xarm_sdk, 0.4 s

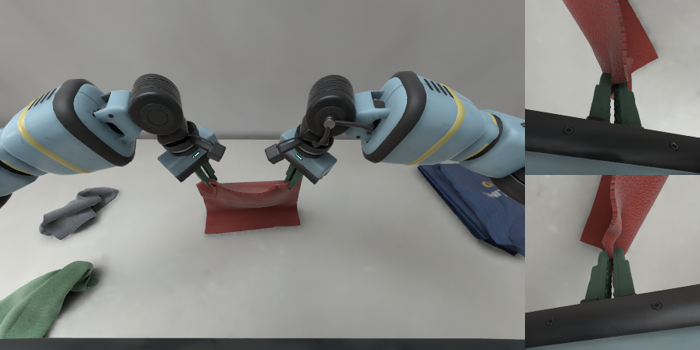R 492 -71 990, 15 16 -98, 72 66 22, 5. L 497 131 991, 15 -15 -98, -72 66 -21, 6. Base. Head 0 46. Camera 192 0 1318, 70 0 -72, 0 -100 0
right.set_servo_cartesian([492.1, -70.8, 990.4, 167.5, -0.7, 133.0])
right.set_gripper_position(37)
left.set_servo_cartesian([497.1, 131.5, 990.9, -167.6, -0.7, -132.3])
left.set_gripper_position(50)
base.move(0.0, 0.0, 0.0)
head.move(0.1, 45.7)

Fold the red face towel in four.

right.set_servo_cartesian([523.3, -70.9, 965.0, 168.9, -0.5, 133.5])
right.set_gripper_position(28)
left.set_servo_cartesian([529.0, 133.0, 964.1, -168.3, 0.1, -132.8])
left.set_gripper_position(58)
base.move(0.2, 0.0, 0.0)
head.move(0.1, 45.8)
